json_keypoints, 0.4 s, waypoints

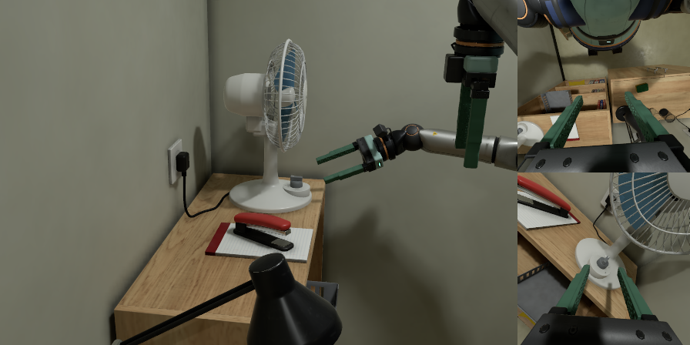R 515 -580 82, 91 20 -35, 37 -78 51, 53. L 283 -25 318, 0 0 -100, 0 100 0, 80. Camera 437 843 577, 16 -93 -34, -99 -17 0
{"right": {"points": [405.2, -604.0, 124.4, 501.5, -551.8, 63.3, 528.2, -608.4, 100.3]}, "left": {"points": [283.3, -25.0, 438.1, 283.4, 24.7, 318.0, 283.5, -75.3, 318.2]}}

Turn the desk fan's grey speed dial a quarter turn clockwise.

{"right": {"points": [415.9, -617.8, 101.6, 520.8, -557.3, 69.0, 538.8, -627.0, 78.8]}, "left": {"points": [283.4, -25.1, 438.0, 283.5, 24.6, 317.9, 283.6, -75.4, 318.2]}}
